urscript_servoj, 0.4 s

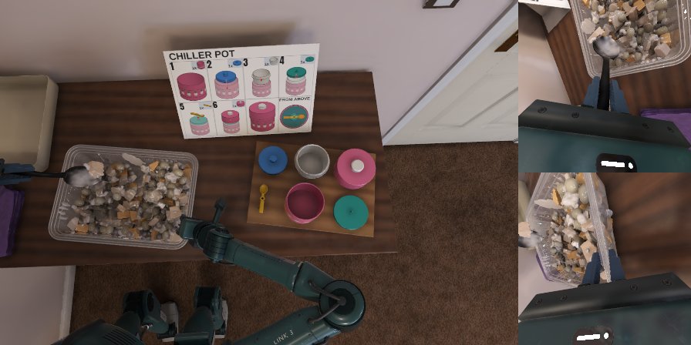R joints 103 70 -123 134 -118 34 89, 397 -164 948, 41 49 -77, -11 -81 -58, 16. L joints 80 57 -64 99 -84 79 -88, 523 219 1082, 28 -43 -86, -70 52 -49, 19. Torso joints 412. Base. Camera 263 -361 1904, 26 -1 -97, -6 -100 0
servoj([1.8021, 1.2180, -2.1518, 2.3362, -2.0544, 0.5947, 1.5565]) # right
rq_move(217) # right
servoj([1.4007, 0.9884, -1.1106, 1.7219, -1.4718, 1.3778, -1.5412]) # left
rq_move(211) # left
set_torso([0.412])
set_base([0.000, 0.000, 0.0000])

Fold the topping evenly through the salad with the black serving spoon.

servoj([1.8035, 1.2149, -2.1517, 2.3373, -2.0551, 0.5959, 1.5511]) # right
rq_move(255) # right
servoj([1.4081, 0.9946, -1.1119, 1.7711, -1.5119, 1.3675, -1.5495]) # left
rq_move(234) # left
set_base([0.000, 0.000, 0.0001])
